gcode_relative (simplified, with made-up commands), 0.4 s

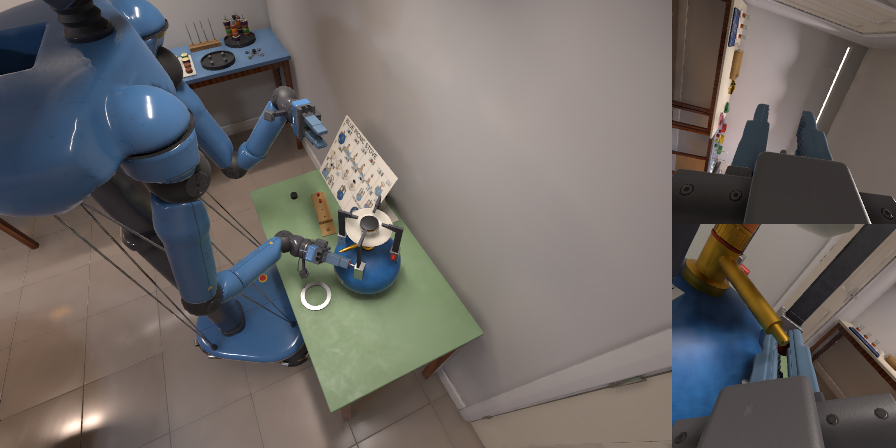R 387 -284 183, 69 -73 0, -46 -44 77, 11. L 406 -97 533, 13 -99 2, 12 4 99, 29. Base. Camera 196 -726 1046, 21 56 -80, 91 -40 -4

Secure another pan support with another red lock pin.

T1 G91 G1 X1.8 Y-2.3 Z-0.1 A0.0 B0.0 C0.0 S0.3
